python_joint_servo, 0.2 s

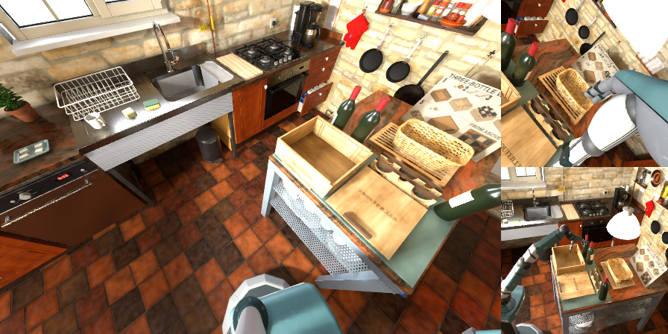R joints -35 31 33 79 0, 563 368 1437, 0 0 -100, 82 57 0, 96, tips 15 -12 123, 21 106 124, 4 106 125. Torso joints 701. Base. Head 75 55. Camera -42 243 1641, 15 55 -82, 97 -26 0
arm.servo_j([-0.607, 0.544, 0.572, 1.380, 0.005])
arm.gripper.move(0.096)
arm.move_thumb(0.015, -0.012, 0.123)
arm.move_index(0.021, 0.106, 0.124)
arm.move_middle(0.004, 0.106, 0.125)
torso.move(0.701)
base.move(0.000, 0.000, 0.000)
head.move(1.307, 0.961)

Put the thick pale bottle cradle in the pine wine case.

arm.servo_j([-0.603, 0.552, 0.560, 1.385, 0.003])
base.move(0.008, 0.000, -0.040)
head.move(1.304, 0.960)
